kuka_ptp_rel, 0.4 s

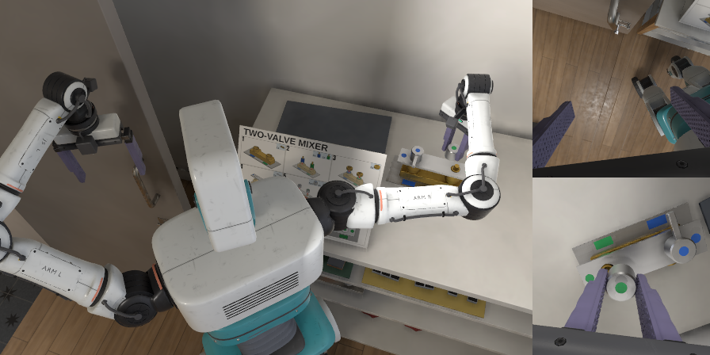R joints 93 117 -82 85 -92 101 45, 164 -701 161, 0 0 -100, 98 21 0, 37. L joints 157 38 -113 96 -38 106 -144, 330 190 444, 0 0 -100, -34 -94 0, 128. Torso joints 395. Base. Camera -458 91 1337, 55 -19 -81, -43 -90 -8

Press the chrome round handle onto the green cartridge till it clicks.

R: PTP_REL {A1 -0.26, A2 1.21, A3 -5.06, A4 -2.91, A5 0.32, A6 -5.43, A7 -3.88}
R: GRIP(0.3)
L: PTP_REL {A1 0.02, A2 0.03, A3 0.01, A4 0.05, A5 0.01, A6 -0.01, A7 0.02}
